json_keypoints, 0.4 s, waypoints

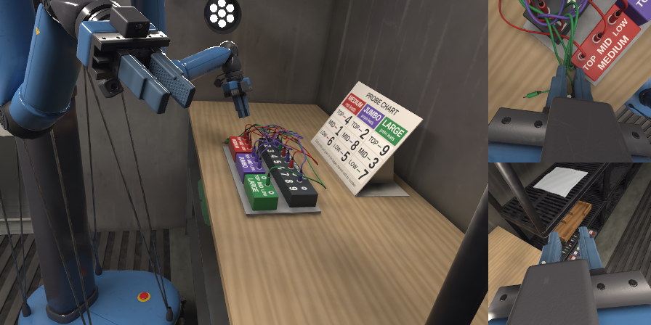R 523 -353 454, 89 -28 -37, -30 -95 0, 27. L 280 496 139, 41 -10 -91, -44 -89 -10, 12. Base. Camera 752 -704 581, -32 84 -44, 91 40 10
{"right": {"points": [416.7, -319.4, 497.7, 530.3, -330.3, 453.7, 516.3, -375.2, 453.9]}, "left": {"points": [230.2, 507.0, 247.4, 272.6, 481.0, 136.9, 286.8, 510.1, 140.3]}, "base": [0.0, 0.0, 0.000]}

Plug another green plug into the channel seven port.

{"right": {"points": [416.8, -319.5, 497.7, 530.4, -330.4, 453.6, 516.4, -375.3, 453.8]}, "left": {"points": [229.5, 508.0, 235.6, 276.2, 480.4, 127.4, 288.3, 510.5, 129.8]}, "base": [0.1, -0.6, 0.000]}
